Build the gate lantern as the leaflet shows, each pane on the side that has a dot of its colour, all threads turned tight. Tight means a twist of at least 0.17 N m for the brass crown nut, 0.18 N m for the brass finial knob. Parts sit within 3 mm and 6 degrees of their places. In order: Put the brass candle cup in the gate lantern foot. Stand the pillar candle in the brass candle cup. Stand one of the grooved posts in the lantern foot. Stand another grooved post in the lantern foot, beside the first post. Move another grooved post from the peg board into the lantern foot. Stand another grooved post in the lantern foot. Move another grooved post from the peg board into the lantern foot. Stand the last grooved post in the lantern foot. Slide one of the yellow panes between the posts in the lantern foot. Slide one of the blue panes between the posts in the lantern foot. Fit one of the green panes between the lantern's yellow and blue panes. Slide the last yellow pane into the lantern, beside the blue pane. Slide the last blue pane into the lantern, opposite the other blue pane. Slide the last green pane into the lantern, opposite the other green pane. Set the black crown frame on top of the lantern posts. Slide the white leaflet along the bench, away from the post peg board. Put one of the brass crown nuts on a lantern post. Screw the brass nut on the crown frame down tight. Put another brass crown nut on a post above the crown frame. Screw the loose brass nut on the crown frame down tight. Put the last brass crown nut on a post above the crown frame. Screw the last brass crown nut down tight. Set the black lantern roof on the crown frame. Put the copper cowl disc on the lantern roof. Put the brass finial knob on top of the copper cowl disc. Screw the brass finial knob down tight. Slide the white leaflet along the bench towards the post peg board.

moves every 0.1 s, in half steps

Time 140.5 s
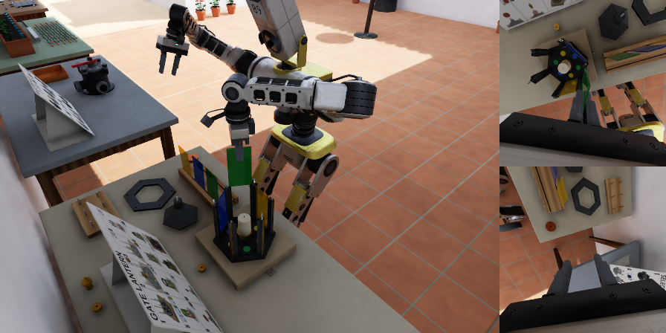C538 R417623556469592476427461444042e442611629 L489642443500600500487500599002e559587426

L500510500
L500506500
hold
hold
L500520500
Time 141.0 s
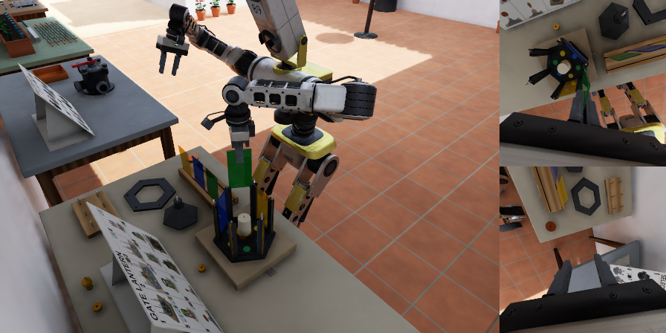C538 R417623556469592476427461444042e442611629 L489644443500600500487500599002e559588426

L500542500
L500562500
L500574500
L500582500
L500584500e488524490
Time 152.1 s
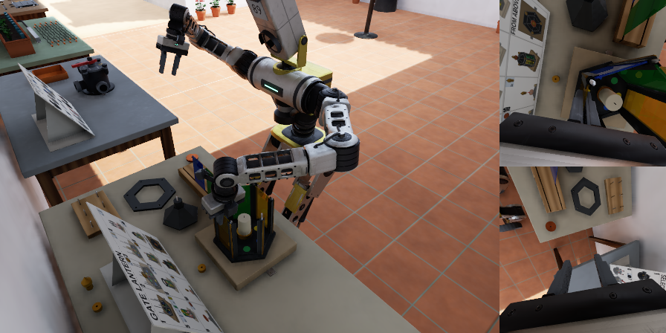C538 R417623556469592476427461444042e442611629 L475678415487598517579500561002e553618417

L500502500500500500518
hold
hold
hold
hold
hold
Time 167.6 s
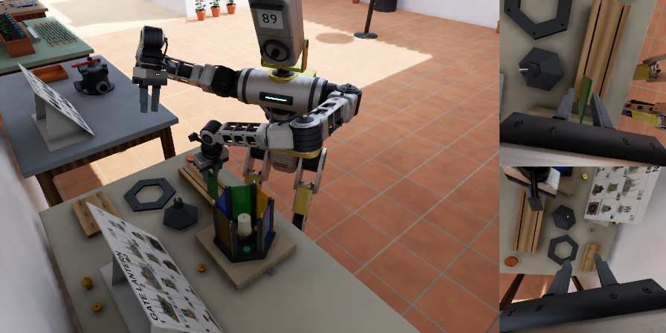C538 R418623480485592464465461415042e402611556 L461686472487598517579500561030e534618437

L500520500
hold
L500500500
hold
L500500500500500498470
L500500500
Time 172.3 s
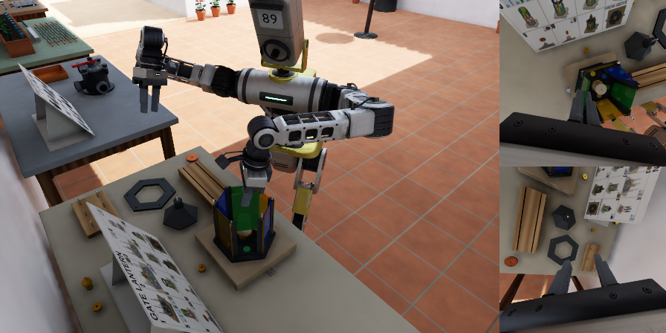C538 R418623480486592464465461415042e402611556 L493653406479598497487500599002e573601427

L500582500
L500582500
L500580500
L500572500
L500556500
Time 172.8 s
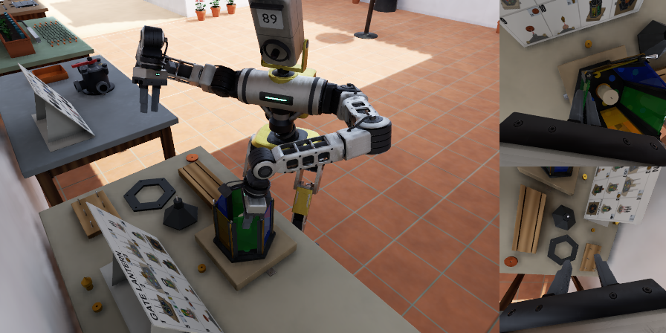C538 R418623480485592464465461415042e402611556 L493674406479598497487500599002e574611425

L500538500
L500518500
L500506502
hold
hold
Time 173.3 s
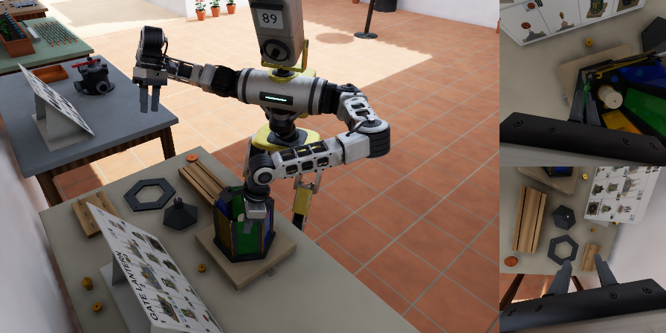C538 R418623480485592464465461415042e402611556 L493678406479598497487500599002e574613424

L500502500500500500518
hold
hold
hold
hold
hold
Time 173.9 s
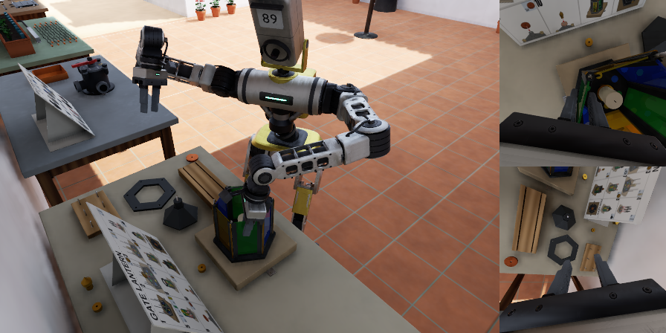C538 R418623480485592464465461415042e402611556 L493678406479598497487500599020e574614424

R498516500502510500516 L502478500
R496536501506520497500 L502454500
R496554501507528497500 L500432500
R494566501507536497500 L506422501500498500500
R494578503509544494500 L535422504496496501500
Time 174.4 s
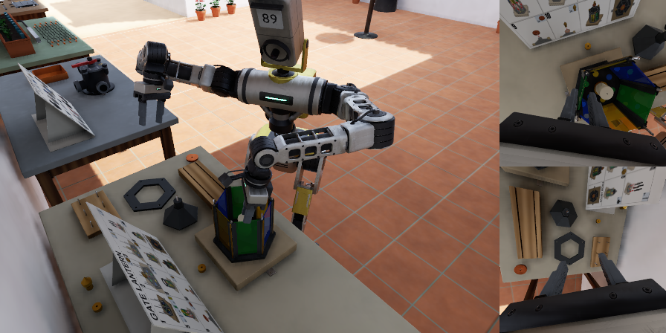C538 R417634480481594472448466422058e401613556 L493665406479598497487500599020e575608425

R494586503509548492500 L567430508494494501500e572456515
R496588501508550490500 L592440511492490499500
R494588501508550490500 L605448515490488500500
R496588503506550491500 L610452514490488500500
R498588500504550489500 L612452514490488500500
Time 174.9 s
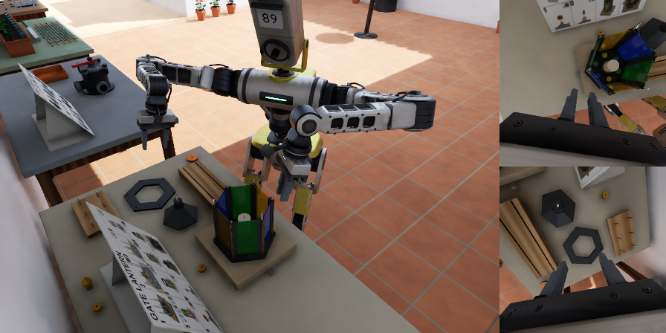C538 R415660481481598490413478456058e400617553 L520647409479597485477510597020e599600432

R496588501504550489500 L610452514489490498500
R496588501504548489500e498504488 L610452514489490498500
R498588500502548487500e498506488 L610452514489488498500
R498586498502550487500e497508484 L611450516489488498500
R498588498499550486500e497510486 L611450516489488498500
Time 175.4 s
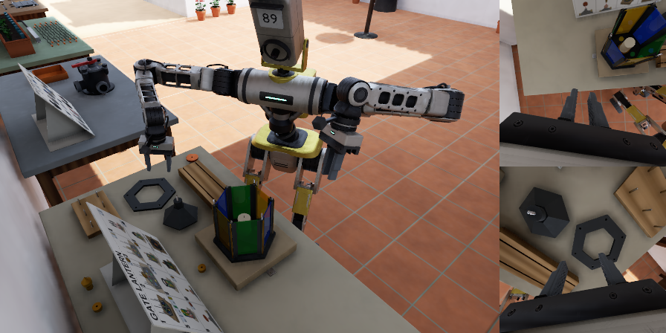C538 R414682481489599500401489495058e399619550 L547635413481595474468519593020e624602446

R498586498498548488500 L610452514491488498500
R498578498498544490500 L602456512491490498500
R500570498498540490500 L587462510493492497500
R500554498497532493500 L569470510493492497500
R498538498497522494500 L550478507496494499500
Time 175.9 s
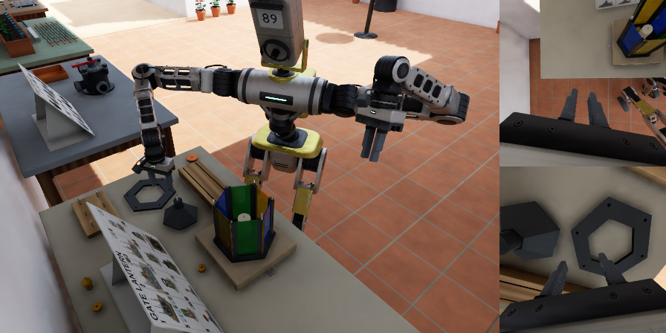C538 R414702481499600501406499534058e399622546 L572624417485592465460527588020e638611458

R498520498 L527488503
hold
R500500498500500500500
hold
R500502500
R500514500
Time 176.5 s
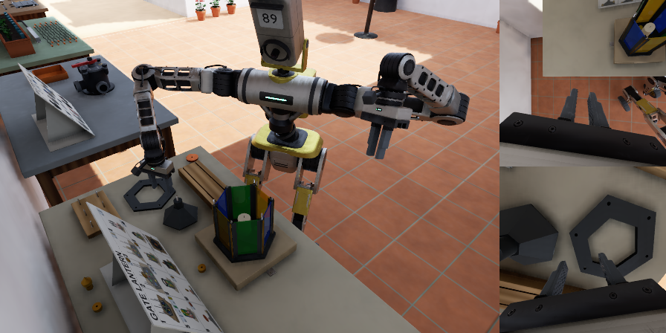C538 R414705480500600500407500538058e399622545 L575623417485592464459527587020e639612459

R500530500
R500542500498502500500
R500546500e498518488
R500540500e500520490 Le497502496
R500528500e501516492 Le503496504
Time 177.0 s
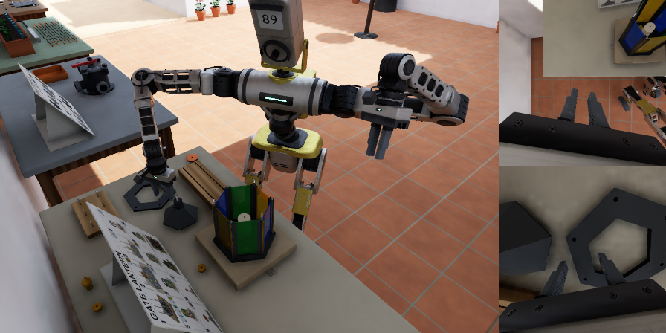C538 R414715480500600500408500539058e399626542 L575623417485592464459527587020e639613459

R500514500e499504496
Re500502500
hold
hold
R500500500500500500460
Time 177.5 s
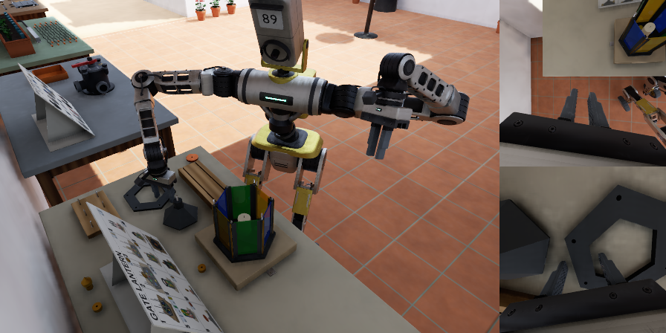C538 R414717480500600500408500539058e399627542 L575623417485592464459527587020e639612460

R500500500500500500460
R500500500500500500460
R500500500500500500490
R500500500500500500490
R500500500500500500490
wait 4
R502476500
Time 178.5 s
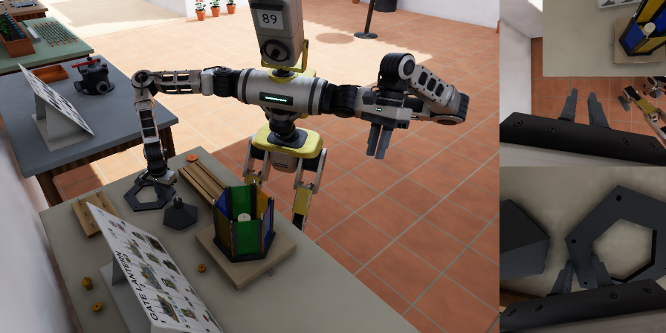C538 R414717480500600500408500539034e399627542 L575623417485592464459527587020e639612460

R507448497500498500500
R524422487500492502500
R541406478500486502500
R555396469500480502500
R565394466500478502500
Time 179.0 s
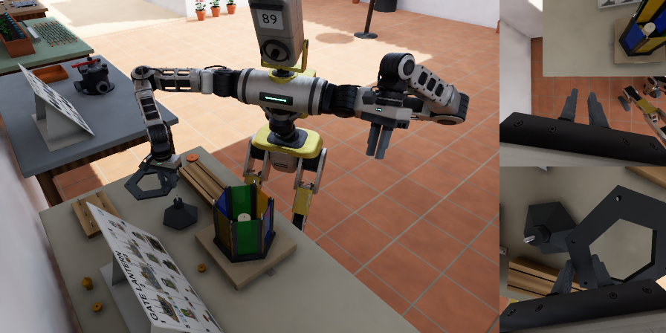C538 R424693475500600499404500528034e399622542 L575623417485592464459527587020e639612460

R578404461500474502500e504460436
R589416455500470500500
R596426450500468500500
R600432449500466502500
R602434448500466502500e536454398
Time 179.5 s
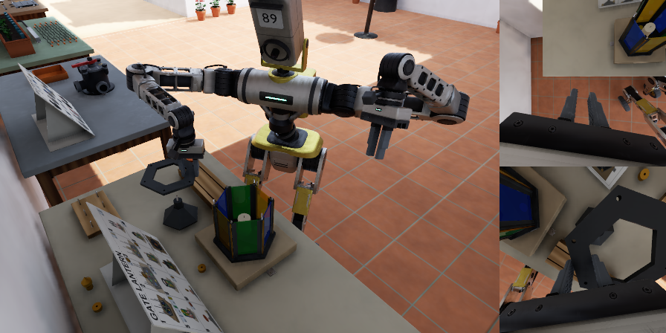C538 R446674464500600500400500503034e402612521 L575623417485592464459527587020e639612460

R602434448500466500500e547452402
R602434446500466500500e556452406
R602436446498466500500
R606444446498466500500
R608456445498464502500
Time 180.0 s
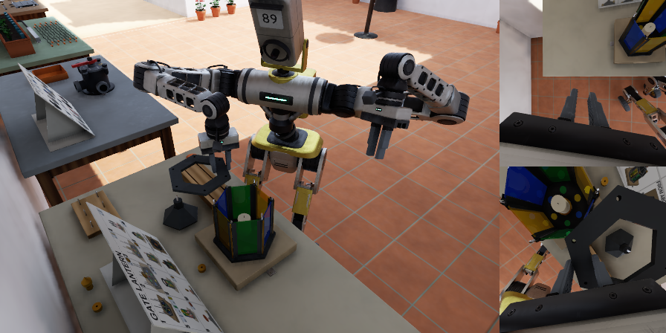C538 R477657448501600500405501468034e418601496 L575623417485592464459527587020e639612460

R611464443498462502500
R611472443500464500500
R602486446498468500500
R587502455498472500500
R552524472498482500500
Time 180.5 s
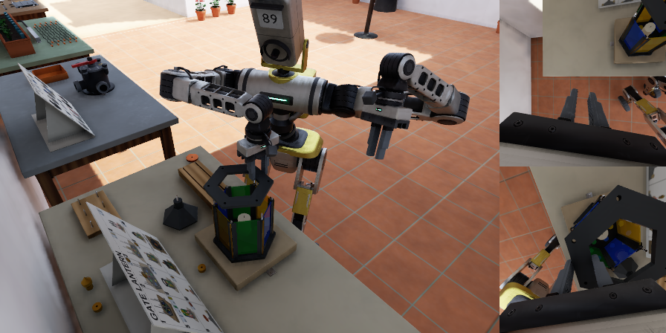C538 R504653435501600501420501440034e443599476 L575623417485592464459527587020e639612460

R520538486e518512487
R501528496498500500500
hold
R498500500
hold
R498498498498500502500
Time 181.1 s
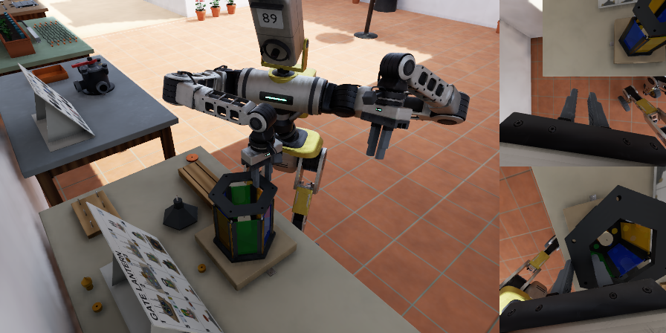C538 R505658435501600501420501440034e445601475 L575623417485592464459527587020e639612460

hold
R500502500496500503500
R498510500
R498514500496500503500
R498514500
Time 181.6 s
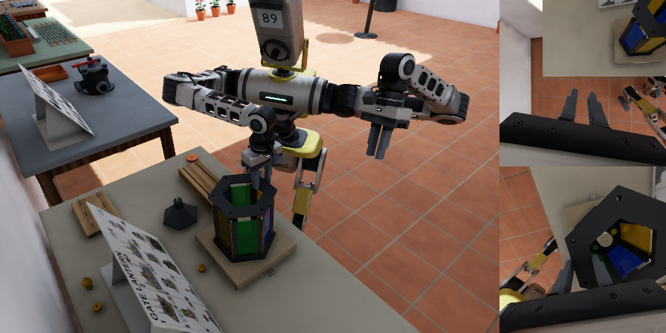C538 R505660434500600499420499439034e444602474 L575623417485592464459527587020e639612460

R500512500
R500510500
R500506500
hold
hold
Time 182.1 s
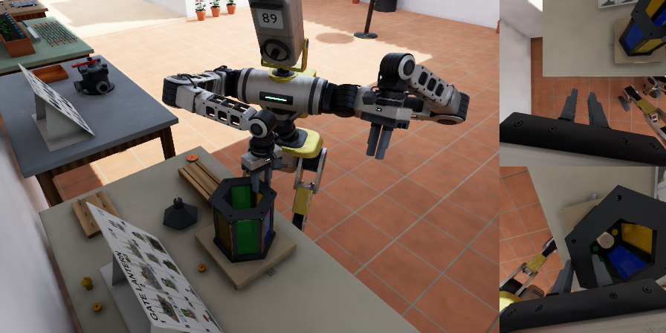C538 R505663434500600499420499439034e444603474 L575623417485592464459527587020e639612460

hold
R500502502
R500506502500500500500
R500506502
R500506500500500502500
R500508500
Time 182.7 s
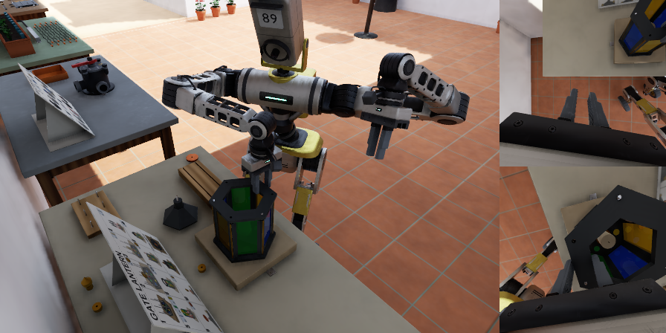C538 R505665435500600499420500439034e444604474 L575623417485592464459527587020e639612460

R500508500
R500504500
hold
hold
R500502500
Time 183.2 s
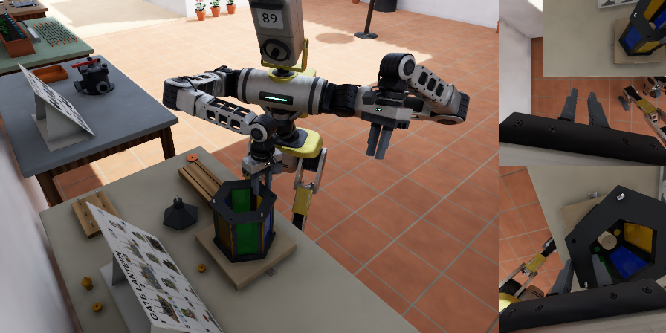C538 R505666435500600500420500439034e444605474 L575623417485592464459527587020e639612460

R500508500
hold
hold
R498504498500500500518
hold
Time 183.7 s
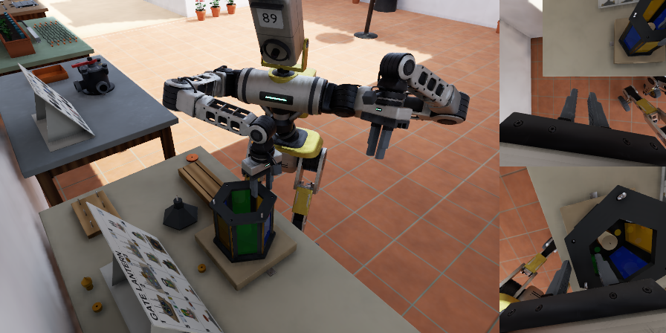C538 R505667435500600500421500439045e444606473 L575623417485592464459527587020e639612460

R500502500
hold
hold
hold
R500476500
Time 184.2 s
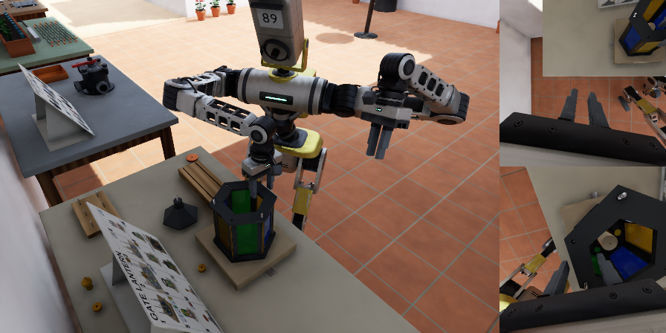C538 R505667435500600500421500439052e444606473 L575623417485592464459527587020e639612460

R494452501500500498500
R467448506496504489500
R435458512490510479500
R405474516487514472500
R390486520484516466500
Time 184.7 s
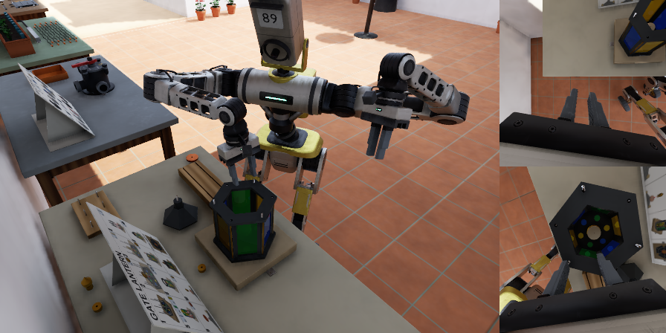C538 R490657437516598491417509445052e428604484 L575623417485592464459527587020e639612460

R384494522481518465500
R382494520479518465500
R381492518479516465500e418546641
R379492518479516465500
R379490518478518468500
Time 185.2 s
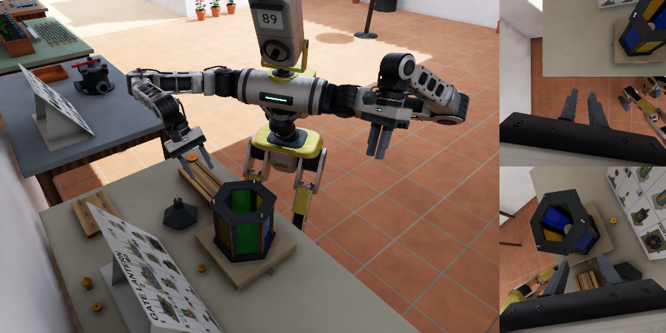C538 R461655442542586470415525454052e402617520 L575623417485592464459527587020e639612460

R379490518476518468500
R377490519474518470500
R375490519472518471500
R377488519472516471500
R377488517471516473500
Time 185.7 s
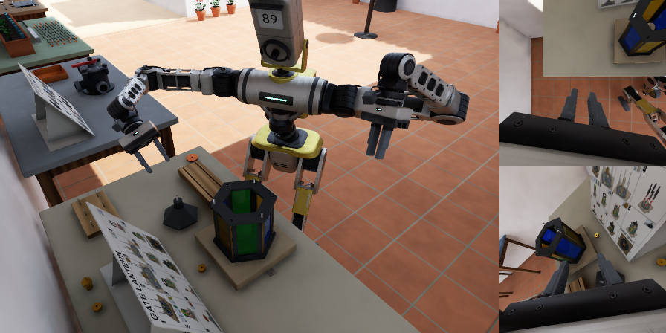C538 R424651448557558441418541460052e399625550 L575623417485592464459527587020e639612460

R375488517471518473500
R373486519469518473500
R373486519467516476500
R375486519467516478500
R383486518470516479500
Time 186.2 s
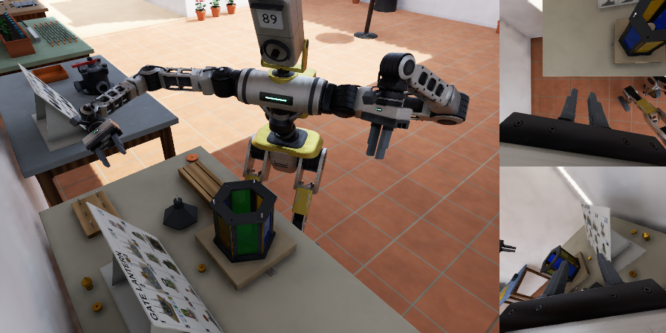C538 R393648453556527422421548460052e401627557 L575623417485592464459527587020e639612460

R397488515472514481500e493508473
R419490511477512486500
R443492509484508491500
R471498505493504495500
hold
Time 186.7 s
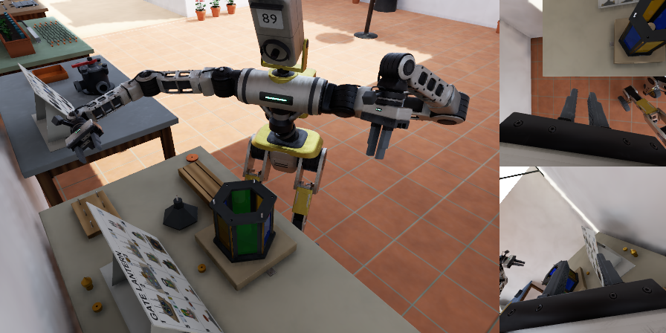C538 R374646456550506414423549459052e399629550 L575623417485592464459527587020e639612460

hold
hold
B499500500
B491500499
B477500497
R501496504498500500500 B461500496
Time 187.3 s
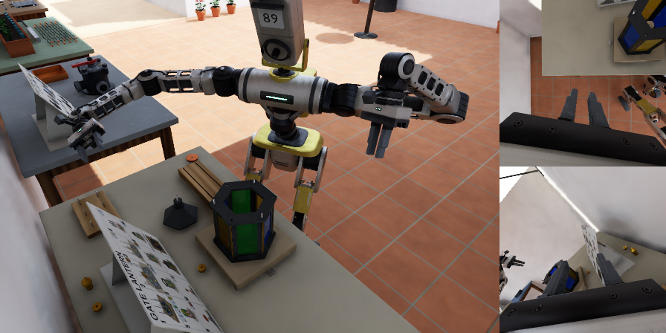C538 R375646460550507414423550459052e401629554 L576623420485592465459527587020e640612463

B450500495
B445500494
B447500494
B455501495
R500502498 B468501497
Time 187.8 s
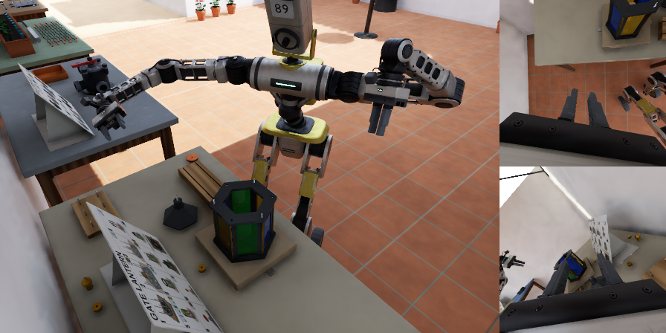C538 R383646486548506413422549460052e412629582 L584623443484592464461527588020e649612486

B484500499
B497500505
B504500518
B505500534
R504498497 L504500501 B505500549
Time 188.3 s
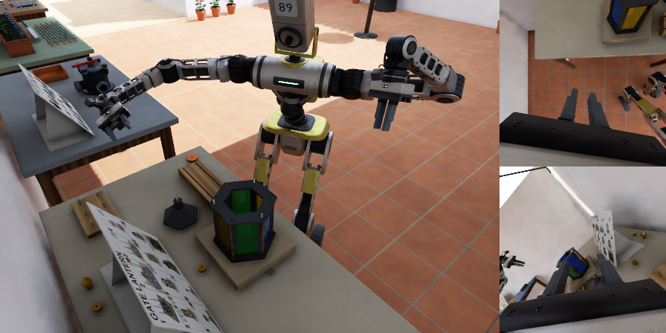C538 R388646486551506414424549458052e412629578 L589623449486592464458527587020e654612494

B505500560
R502500498 B505500567
R502500498 B506500569
B506501567
B505501562
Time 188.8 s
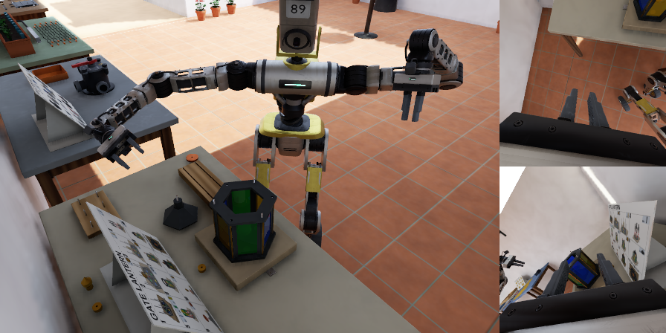C538 R412646445572506430437549440052e411629543 L616623462495592461437527573020e666612520

B504500553
B504500540
R496502501 B503500524
B503500506
R496500503 L498500498 B511500489
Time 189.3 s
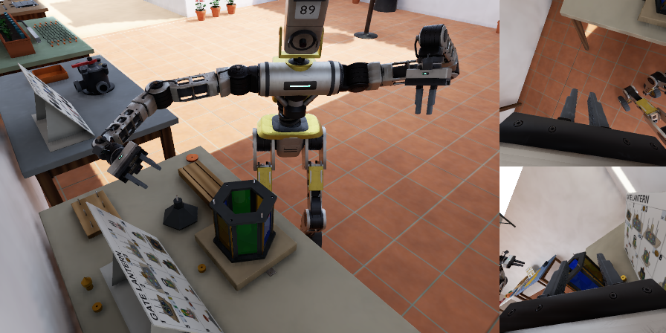C538 R428646428580506440445549432052e414630525 L628623471500592461429527564020e670612534

L498500498 B526499473
R498504498 L499502492 B542499459
B552498450
R498502500 B554498448
L498500500 B550498452
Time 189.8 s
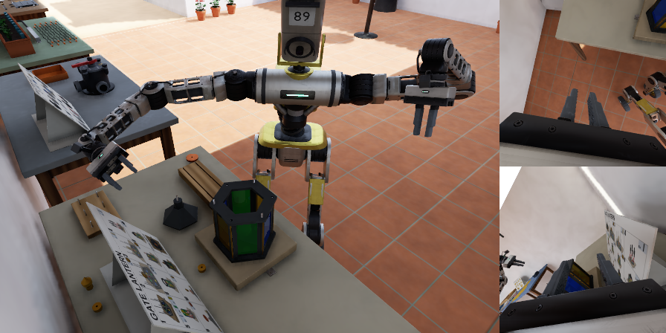C538 R410646426571506430437549440052e410629523 L615623441495592461438527573020e664612493

B541498460
B527499474
R500498502 B510499489
R502496502 L505498505
hold
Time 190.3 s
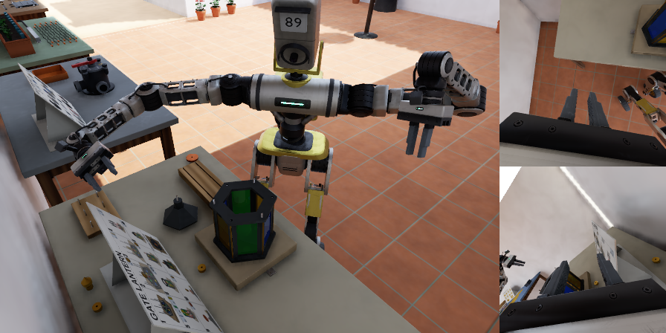C538 R396646425564506423431549447052e407629522 L601623418491592463446527579020e658612471

hold
hold
hold
R500504500500500500484
R500524500
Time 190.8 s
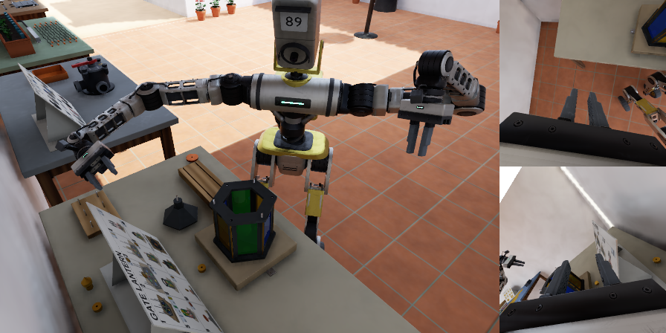C538 R397646425564506423431549447036e407630522 L602623419491592462445527579020e658612472

R502552500
R502580498
R502600498
R502608498
R504604497
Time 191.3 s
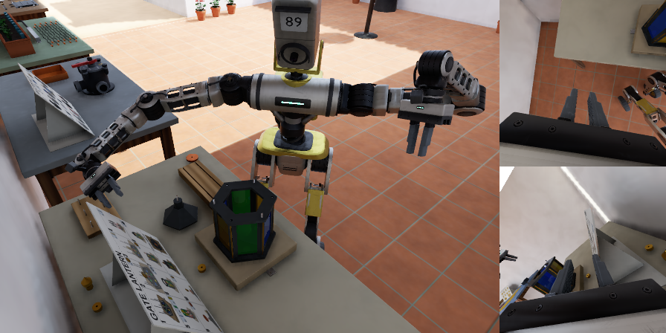C538 R397665425564506423431549447036e408638515 L602623419491592462445527579020e658612472

R504584497
R502562498
R500532500
hold
R500500500
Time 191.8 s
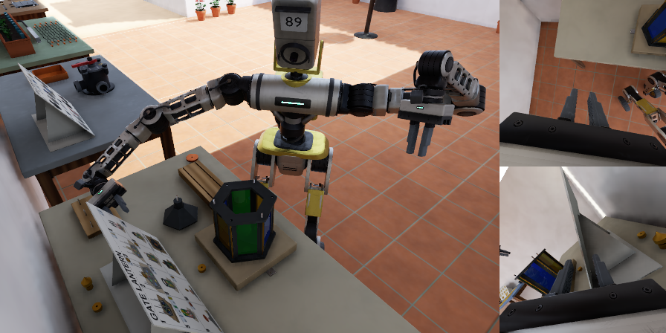C538 R398682424564506423431549447036e411646509 L602623419491592462445527579020e658612472

hold
R502500498
R510502488
R520502476502500500500
R529504468
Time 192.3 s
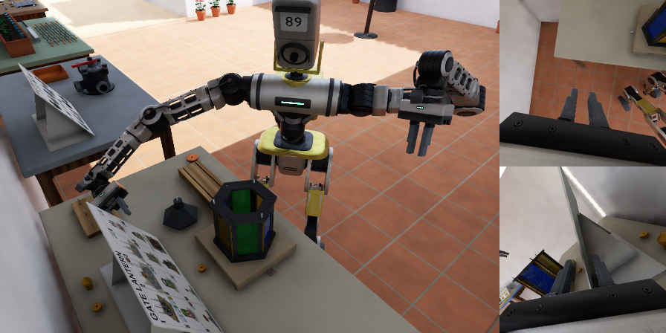C538 R401682421564506423431550447036e411646508 L602623419491592462445527579020e658612472

R528504466502500498500
R525504471
R518502478
R510500488
hold
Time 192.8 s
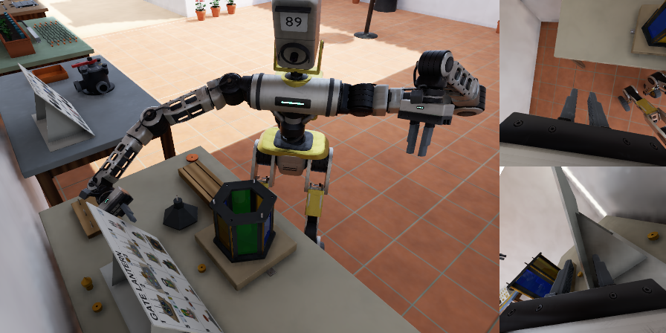C538 R405683415564506423432550447036e412646506 L602623419491592462445527579020e658612472

hold
hold
R500500500500500500464
hold
hold
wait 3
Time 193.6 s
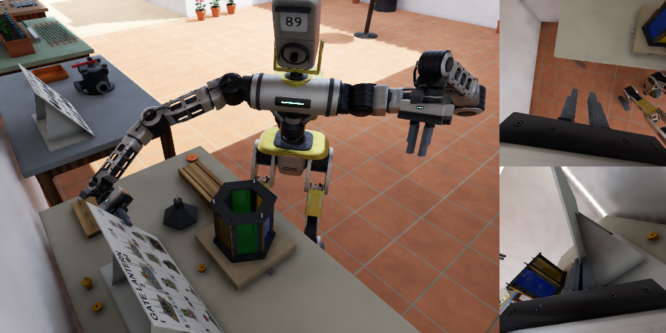C538 R405683415564506423431550447003e412646506 L602623419491592462445527579020e658612472

R512500486
R525500469
R538500452e507496472
R545500445e510498466
R549500438e513504463
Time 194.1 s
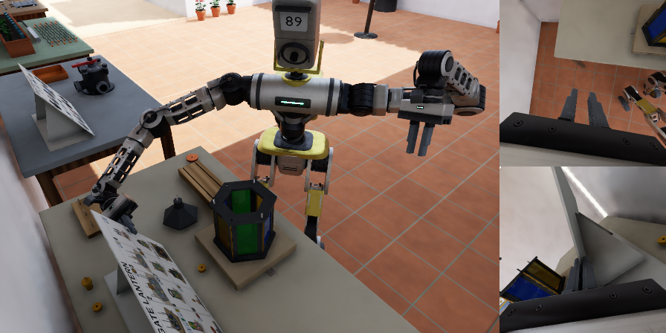C538 R411683408563506423431550447003e413646501 L602623419491592462445527579020e658612472

R548500438
R548500440
R548500440
R548500440
R546500441
